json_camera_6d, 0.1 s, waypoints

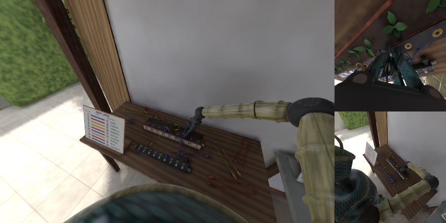R 165 183 925, -33 76 57, 25 65 -72, 12. Base. Head 23 42. Camera 863, 0 -75 -66
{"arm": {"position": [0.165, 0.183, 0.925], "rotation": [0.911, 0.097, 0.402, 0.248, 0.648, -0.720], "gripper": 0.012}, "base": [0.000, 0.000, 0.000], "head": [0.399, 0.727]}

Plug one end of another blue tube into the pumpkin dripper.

{"arm": {"position": [0.165, 0.190, 0.932], "rotation": [0.932, 0.044, 0.360, 0.248, 0.646, -0.722], "gripper": 0.000}, "base": [0.000, 0.000, -0.001], "head": [0.392, 0.727]}
